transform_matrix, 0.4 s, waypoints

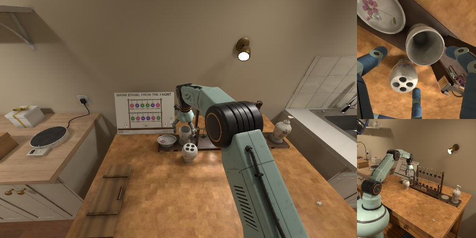R 631 144 155, 4 -5 -100, 7 -100 5, 108, tips 0 -62 146, 54 31 147, -54 31 147. Base. Camera 55 207 684, 79 -3 -61, -4 -100 0
matrix: 0.997 0.069 0.036 0.631 0.071 -0.996 -0.047 0.144 0.033 0.050 -0.998 0.155; gripper: 0.108; thumb: 0.000 -0.062 0.146; index: 0.054 0.031 0.147; middle: -0.054 0.031 0.147
base: 0.000 0.000 0.000

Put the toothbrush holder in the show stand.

matrix: 0.920 0.326 0.217 0.538 0.363 -0.917 -0.163 0.146 0.146 0.229 -0.962 0.161; gripper: 0.111; index: 0.055 0.032 0.147; middle: -0.055 0.032 0.147
